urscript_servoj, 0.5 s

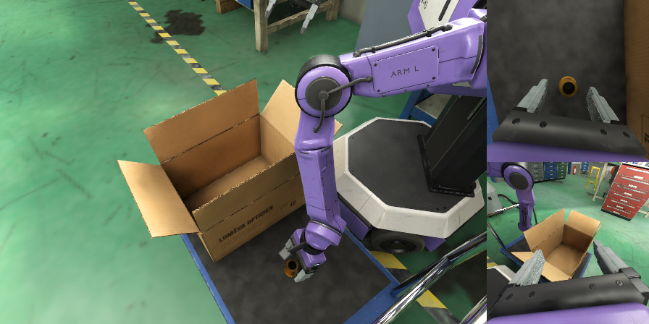R joints 144 48 22 129 59 -22 30, 449 -61 696, 29 88 -39, 94 -17 31, 94. L joints 80 4 -20 94 -31 38 -139, 347 426 236, 27 15 -95, 48 -88 -1, 75. Torso joints 407. Camera 378 695 1057, 19 -58 -79, -97 -21 -7
servoj([2.5049, 0.8449, 0.3901, 2.2577, 1.0313, -0.3872, 0.5180]) # right
rq_move(0) # right
servoj([1.3909, 0.0703, -0.3536, 1.6370, -0.5332, 0.6574, -2.4294]) # left
rq_move(50) # left
set_torso([0.407])

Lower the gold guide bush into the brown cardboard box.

servoj([2.5041, 0.8450, 0.3905, 2.2575, 1.0314, -0.3875, 0.5176]) # right
servoj([1.2913, 0.0859, -0.3390, 1.4901, -0.5133, 0.6034, -2.3969]) # left
